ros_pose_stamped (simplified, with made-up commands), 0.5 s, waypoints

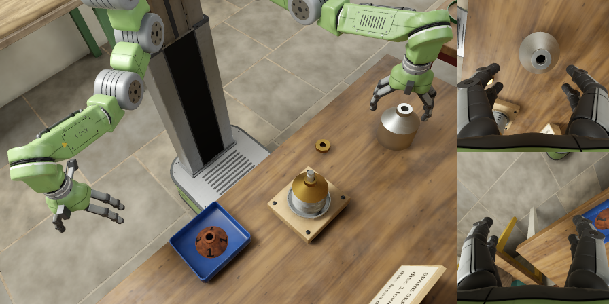R 299 -555 158, 0 0 -100, 59 81 0, 126, tips 18 -74 147, 18 74 147, -18 74 147, -18 -74 147. L 632 226 161, -2 5 -100, 91 42 0, 109, tips 19 63 147, 18 -62 147, -18 -63 146, -18 63 147. Base. Camera 889 -472 943, -50 29 -81, 66 74 -14
right_pose: {position: {x: 0.2988, y: -0.5554, z: 0.1579}, orientation: {x: -0.309, y: -0.951, z: -0.001, w: 0.002}}
right_gripper: {position: 0.1261}
right_thumb: {thumb_x: 0.0184, thumb_y: -0.0739, thumb_z: 0.1467}
right_index: {index_x: 0.0184, index_y: 0.0737, index_z: 0.1467}
right_middle: {middle_x: -0.0184, middle_y: 0.0737, middle_z: 0.1467}
right_ring: {ring_x: -0.0184, ring_y: -0.0737, ring_z: 0.1467}
left_pose: {position: {x: 0.6320, y: 0.2255, z: 0.1613}, orientation: {x: -0.537, y: -0.843, z: -0.015, w: 0.024}}
left_gripper: {position: 0.1089}
left_thumb: {thumb_x: 0.0186, thumb_y: 0.0626, thumb_z: 0.1466}
left_index: {index_x: 0.0184, index_y: -0.0623, index_z: 0.1467}
left_middle: {middle_x: -0.0184, middle_y: -0.0627, middle_z: 0.1464}
left_ring: {ring_x: -0.0184, ring_y: 0.0627, ring_z: 0.1465}
base: {forward: 0.0000, left: 0.0000, turn_left: 0.000}

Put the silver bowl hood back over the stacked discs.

right_pose: {position: {x: 0.2995, y: -0.5554, z: 0.1578}, orientation: {x: -0.309, y: -0.951, z: -0.001, w: 0.002}}
right_thumb: {thumb_x: 0.0184, thumb_y: -0.0738, thumb_z: 0.1467}
right_ring: {ring_x: -0.0184, ring_y: -0.0736, ring_z: 0.1467}
left_pose: {position: {x: 0.6341, y: 0.2544, z: 0.1539}, orientation: {x: -0.476, y: -0.879, z: -0.001, w: 0.002}}
left_gripper: {position: 0.1102}
left_thumb: {thumb_x: 0.0186, thumb_y: 0.0622, thumb_z: 0.1467}
left_index: {index_x: 0.0184, index_y: -0.0627, index_z: 0.1467}
left_middle: {middle_x: -0.0184, middle_y: -0.0630, middle_z: 0.1463}
left_ring: {ring_x: -0.0184, ring_y: 0.0624, ring_z: 0.1461}
base: {forward: -0.0001, left: -0.0004, turn_left: 0.000}
